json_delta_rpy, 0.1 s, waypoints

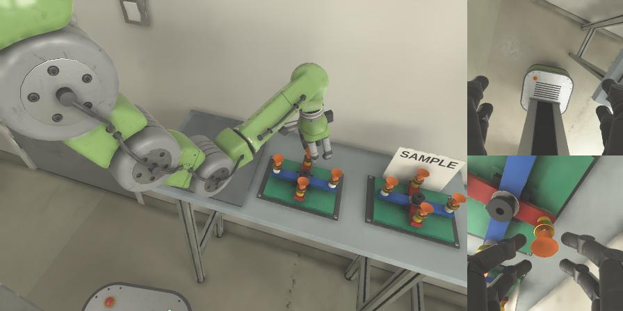R 462 -576 93, 9 -26 -96, 94 34 0, 40, tips 18 -29 147, 18 27 147, -18 25 147, -18 -25 147. L 416 94 168, 0 0 -100, 17 -98 0, 126, tips 18 74 147, 18 -74 147, -18 -74 147, -18 74 147. Base. Camera -157 -431 721, 67 10 -74, 15 -99 0

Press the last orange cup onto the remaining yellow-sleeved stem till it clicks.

{"right": {"position": {"x": 0.0, "y": 0.0, "z": 4.0}, "grip": 0.36, "thumb": {"thumb_x": 0.0, "thumb_y": -3.9, "thumb_z": -0.1}, "index": {"index_x": 0.0, "index_y": 6.2, "index_z": 0.1}, "middle": {"middle_x": 0.0, "middle_y": 7.2, "middle_z": 0.0}, "ring": {"ring_x": 0.0, "ring_y": -7.4, "ring_z": 0.0}}, "left": {"position": {"x": 0.0, "y": 0.4, "z": -0.2}, "rotation": {"roll": -0.3, "pitch": 0.1, "yaw": -0.3}}, "base": {"forward": 0.8, "left": 0.0, "turn_left": 0.0}}
